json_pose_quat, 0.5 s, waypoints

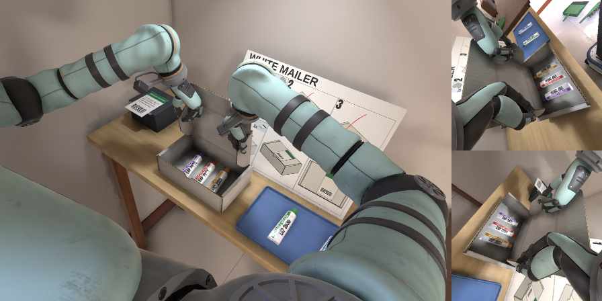R 492 -74 935, -1 -36 -93, 58 76 -30, 0, tips 13 31 104, 18 40 104, 7 45 104. L 528 100 934, 13 34 -93, -23 92 30, 0, tips 11 -33 103, 16 -43 104, 2 -48 105. Base. Camera 38 -202 1384, 67 24 -70, 40 -91 7
{"right": {"position": [0.492, -0.074, 0.935], "rotation": [0.052, 0.300, 0.936, -0.178], "gripper": 0.000, "thumb": [0.013, 0.031, 0.104], "index": [0.018, 0.040, 0.104], "middle": [0.007, 0.045, 0.104]}, "left": {"position": [0.528, 0.100, 0.934], "rotation": [0.083, -0.106, 0.978, 0.163], "gripper": 0.000, "thumb": [0.011, -0.033, 0.103], "index": [0.016, -0.043, 0.104], "middle": [0.002, -0.048, 0.105]}, "base": [0.000, 0.000, 0.000]}

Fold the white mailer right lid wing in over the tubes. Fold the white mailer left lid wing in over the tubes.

{"right": {"position": [0.458, -0.067, 0.906], "rotation": [0.243, 0.295, 0.911, -0.153], "thumb": [0.019, 0.057, 0.090], "index": [0.016, 0.025, 0.097], "middle": [0.005, 0.032, 0.097]}, "left": {"position": [0.494, 0.108, 0.906], "rotation": [0.267, -0.108, 0.953, 0.094], "thumb": [0.018, -0.058, 0.090], "index": [0.017, -0.028, 0.097], "middle": [0.004, -0.038, 0.100]}}
